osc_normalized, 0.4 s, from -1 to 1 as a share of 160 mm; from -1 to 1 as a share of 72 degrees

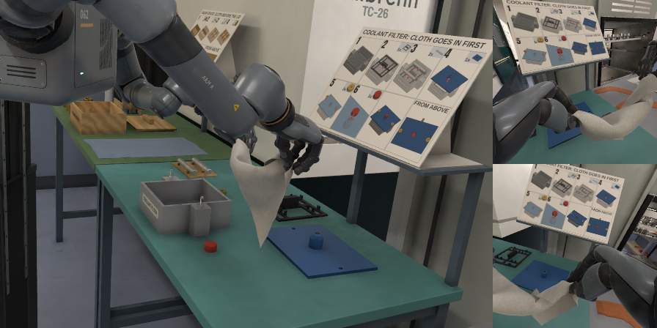R 558 -56 1097, -7 44 -90, 88 45 15, 0, tips 12 37 124, 24 47 124, 6 51 126, -13 48 120. L 444 121 1057, 36 -45 -82, -89 -42 -17, 0, tips 15 -42 124, 24 -50 125, 6 -49 125, -13 -48 121. Base. Camera 558 -1060 1366, -9 96 -28, 99 12 10

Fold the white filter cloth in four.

[0.013, -0.043, -0.083, 0.050, 0.032, 0.087, 1.00, 0.000, 0.000, 0.000, 0.000, 0.000, 0.000, 0.000, 0.000, 0.000, 0.000, 0.000, 0.000, 0.000, -0.015, 0.125, 0.052, -0.007, -0.025, 0.99, 0.000, 0.000, 0.000, 0.000, 0.000, 0.000, 0.000, 0.000, 0.000, 0.000, 0.000, 0.000, 0.000, 0.000, 0.000]
